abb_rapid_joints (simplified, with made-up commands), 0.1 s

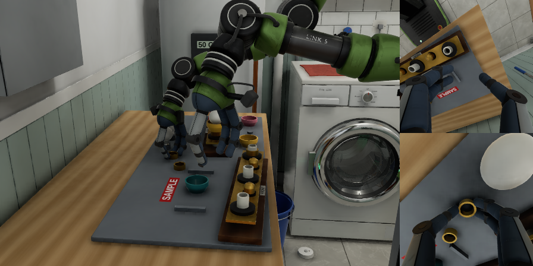R joints -7 21 49 41 -50 107, 598 -105 30, 0 0 -100, -54 -84 0, 25, tips 0 -21 145, 12 21 146, -12 21 147. L joints 1 -10 114 -32 -80 -127, 437 285 191, 0 0 -100, 57 82 0, 46, tips 0 32 145, 12 -31 146, -12 -31 146. Torso joints 760. Base. Camera 373 971 470, 12 -94 -33, -99 -13 -1
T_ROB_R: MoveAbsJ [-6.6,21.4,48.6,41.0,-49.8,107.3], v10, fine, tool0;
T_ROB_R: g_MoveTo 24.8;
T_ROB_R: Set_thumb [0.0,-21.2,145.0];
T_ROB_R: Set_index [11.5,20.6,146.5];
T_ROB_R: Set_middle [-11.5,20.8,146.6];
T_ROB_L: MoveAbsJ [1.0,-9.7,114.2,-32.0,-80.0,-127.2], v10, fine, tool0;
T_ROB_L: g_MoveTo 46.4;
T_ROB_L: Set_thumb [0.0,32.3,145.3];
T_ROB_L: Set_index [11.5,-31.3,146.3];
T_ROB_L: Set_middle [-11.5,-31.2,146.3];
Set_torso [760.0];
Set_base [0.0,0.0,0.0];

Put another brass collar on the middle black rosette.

T_ROB_R: MoveAbsJ [-7.0,20.5,50.5,40.4,-50.3,108.5], v80, fine, tool0;
T_ROB_R: g_MoveTo 9.8;
T_ROB_R: Set_thumb [0.0,-14.0,142.5];
T_ROB_R: Set_index [11.5,15.1,145.0];
T_ROB_R: Set_middle [-11.5,14.1,144.7];
T_ROB_L: g_MoveTo 46.6;
T_ROB_L: Set_thumb [0.0,33.2,145.5];
T_ROB_L: Set_index [11.5,-31.5,146.2];
T_ROB_L: Set_middle [-11.5,-31.4,146.2];
